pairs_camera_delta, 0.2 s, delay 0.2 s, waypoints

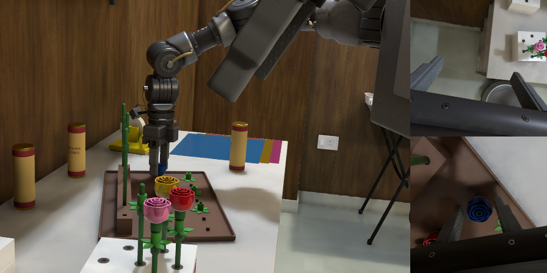R -121 82 1372, -6 97 24, 34 -20 92, 50. L 32 -49 385, -53 78 33, 26 -22 94, 110. Base. Camera 451, 6 -97 -24

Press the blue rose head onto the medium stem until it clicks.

R: position x=+0 y=+0 z=+0 rotation rx=+0.0 ry=+0.0 rz=+0.1 grip=-40 | L: position x=+0 y=+0 z=+0 rotation rx=-0.1 ry=+0.0 rz=-0.4 | base forward=+0 left=+0 turn_left=+0.0
